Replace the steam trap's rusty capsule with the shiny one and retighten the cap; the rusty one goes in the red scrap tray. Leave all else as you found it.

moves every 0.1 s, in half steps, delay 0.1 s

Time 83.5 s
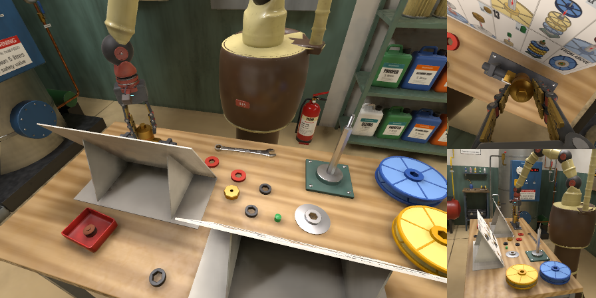C541 R423619412500600500401500487052e469459441

R503496500500586500500
R503498502499562502500
R503496502500534500500
R505496503500514500500
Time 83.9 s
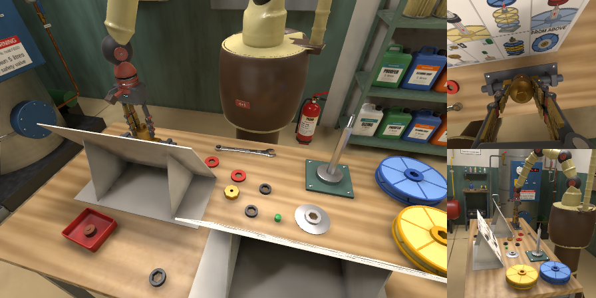C541 R422619412500600499408500539052e469460441

hold
hold
R503496502500500500500
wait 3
R503496502500500500514
R503496502500500500512
hold
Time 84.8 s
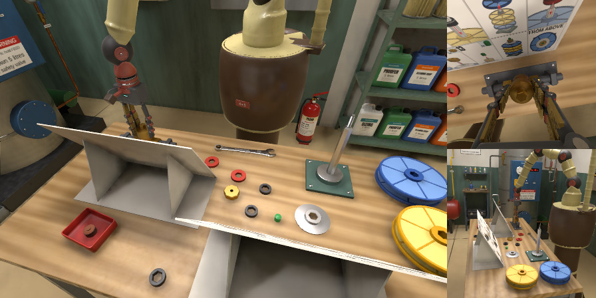C541 R422619412499600500409499541052e469459441

hold
hold
hold
R501496498500500500536
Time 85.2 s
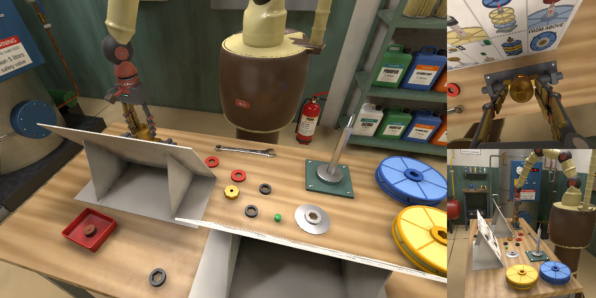C541 R422619412499600500409500541064e469459441

R503476502499504502500
R507450505495504507500
R515418510490502515500
R524400517488500521500
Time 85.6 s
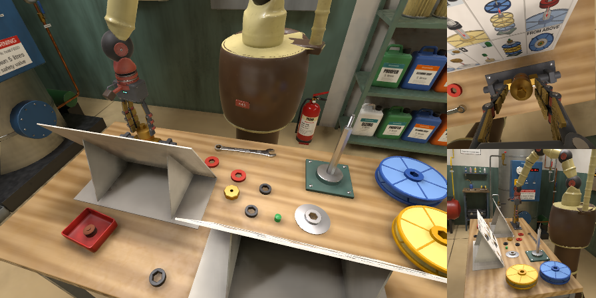C541 R422615412498600498410499543065e471456443

R540400526483500527500
R556416535481500531500
R563434540481500531500
R557444538483500527500
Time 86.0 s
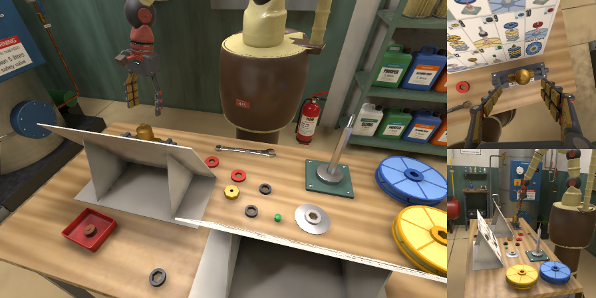C541 R430596417479597487411487543096e490438455

R542460527488500521500
R524476517492500511500
R510490507
R502496504500500500500
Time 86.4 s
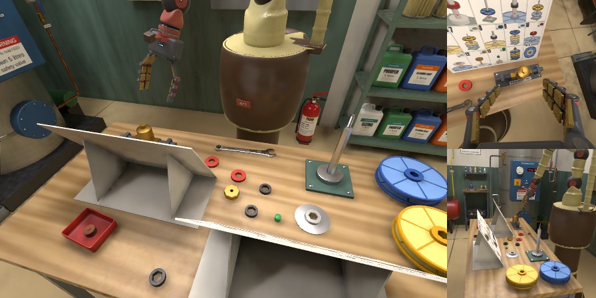C541 R439587423464590477414477545100e503431464

hold
hold
hold
hold
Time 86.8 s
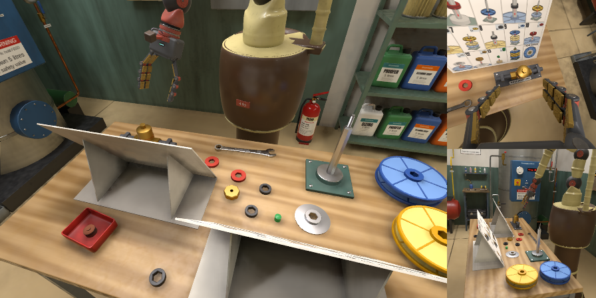C541 R439587423464590477414477545100e504431464

hold
R499498504
hold
hold
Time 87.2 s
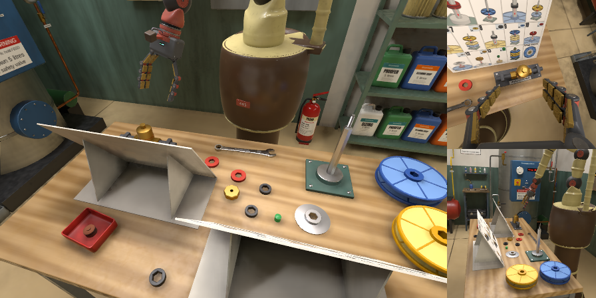C541 R439587423464590477414477545100e504431464

hold
hold
hold
hold
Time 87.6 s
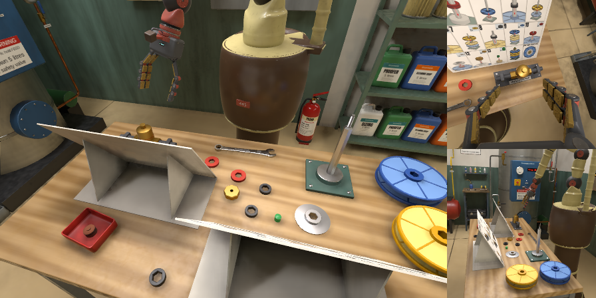C541 R439587423464590477414477545100e504431464

hold
hold
hold
hold
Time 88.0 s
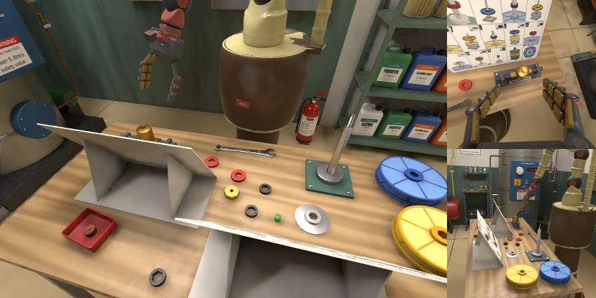C541 R439587423464590477414477545100e504431464

done
